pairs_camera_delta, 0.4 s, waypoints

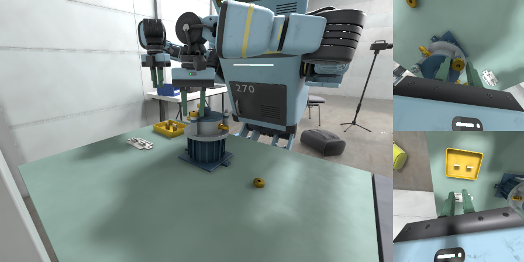R -164 -196 761, 1 93 37, 92 13 -37, 18. L -8 -56 521, 0 94 35, -100 -1 3, 38. Base. Camera 311, -1 -93 -36

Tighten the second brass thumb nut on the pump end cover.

R: position x=+0 y=+0 z=+0 | L: position x=+1 y=+0 z=+0 rotation rx=+0.2 ry=-41.3 rz=-15.8 | base forward=+0 left=+0 turn_left=+0.0
